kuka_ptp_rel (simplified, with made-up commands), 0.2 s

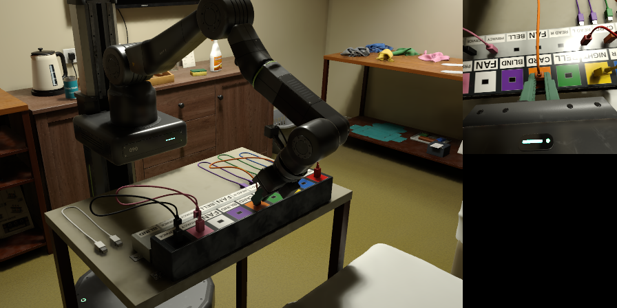R joints -6 75 43 3 100 5, 625 2 93, -62 0 -79, -1 100 0, 15. Torso joints 543. Base. Camera 1253 -632 566, -70 61 -38, 66 75 0

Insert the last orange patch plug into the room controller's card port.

GRIP(29.7)
